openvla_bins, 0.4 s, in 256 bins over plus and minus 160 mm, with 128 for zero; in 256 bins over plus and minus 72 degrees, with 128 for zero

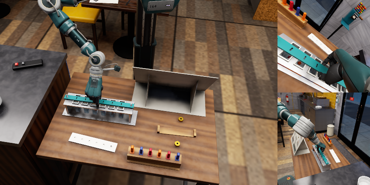R -206 42 1266, -3 61 79, -16 78 -60, 10, tips 15 30 124, 16 65 125, 7 45 63, -10 43 56, -22 42 51. Base. Camera 1099, 4 -66 -75

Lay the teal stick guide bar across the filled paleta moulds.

128 122 121 128 128 128 36 127 114 131 127 141 131 128 128 128 128 128 128 128 128 128 128 128 128
